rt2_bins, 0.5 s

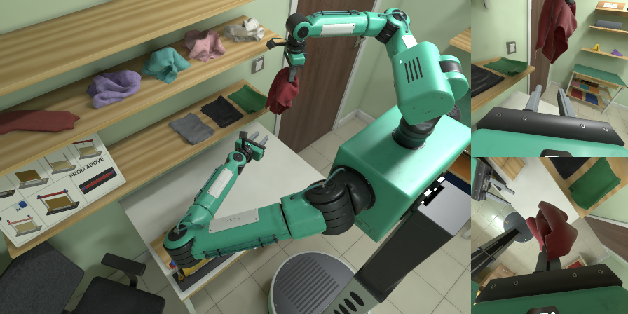R 566 -119 671, -1 0 -100, 86 -51 -1, 3. L 524 61 487, 33 -93 -19, -94 -33 -2, 33. Base. Camera -85 673 1405, 50 -39 -77, -62 -78 -1

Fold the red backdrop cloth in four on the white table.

0 128 124 145 128 128 159 255 128 97 138 95 110 137 178 128 128 128
